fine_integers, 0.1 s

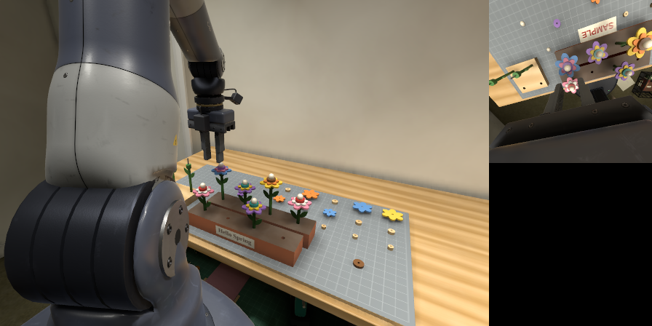R 427 172 194, 0 0 -100, -1 -100 0, 30. Base. Camera -31 -192 421, 79 47 -39, 50 -86 -1
42728,17198,19432,31375,-96,-22,2978,0,0,0

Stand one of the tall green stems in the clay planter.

44195,22165,19470,31448,-94,-21,2978,-1,4,1
